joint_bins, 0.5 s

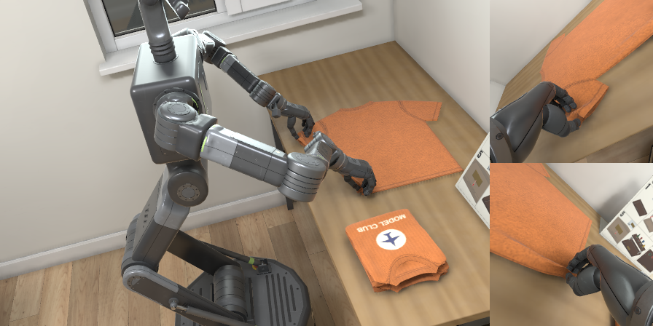R joints 69 28 -107 98 -156 61 -90, 466 -64 15, 0 0 -100, 99 12 0, 0, tips 17 45 120, 21 60 124, 4 60 124, -12 59 122, -27 60 109. L joints 16 65 -58 125 5 -63 80, 336 276 16, 2 1 -100, -99 -12 -2, 20, tips 15 -27 124, 21 -62 125, 4 -62 125, -12 -61 122, -28 -63 109. Torso joints 329. Base. Camera 260 -1409 1174, -7 80 -59, 98 -5 -19

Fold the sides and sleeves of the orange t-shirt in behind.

128 128 128 128 128 128 128 0 128 130 128 128 126 128 128 126 128 128 126 128 128 126 128 130 127 129 126 131 129 126 4 128 122 128 128 135 128 128 134 128 128 134 128 128 134 128 128 128 128 128
